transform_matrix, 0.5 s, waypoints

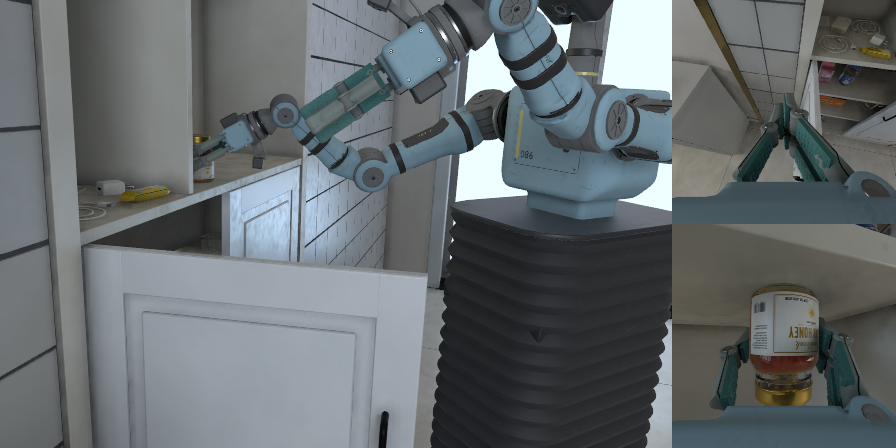R 638 -486 974, 75 -44 -50, 51 86 0, 67. L 688 184 1110, 67 -44 -59, -55 -83 0, 0. Camera 1008 768 1148, -50 -84 -23, -87 50 4
right matrix: -0.433 0.505 0.746 0.638 0.252 0.863 -0.438 -0.486 -0.865 -0.001 -0.501 0.974; gripper: 0.067
left matrix: 0.492 -0.552 0.673 0.688 -0.329 -0.834 -0.444 0.184 0.806 -0.003 -0.592 1.110; gripper: 0.000

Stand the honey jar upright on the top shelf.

right matrix: -0.427 0.513 0.745 0.623 0.261 0.858 -0.441 -0.463 -0.866 0.006 -0.501 1.017; gripper: 0.057
left matrix: 0.492 -0.552 0.673 0.688 -0.328 -0.834 -0.443 0.185 0.806 -0.003 -0.592 1.110
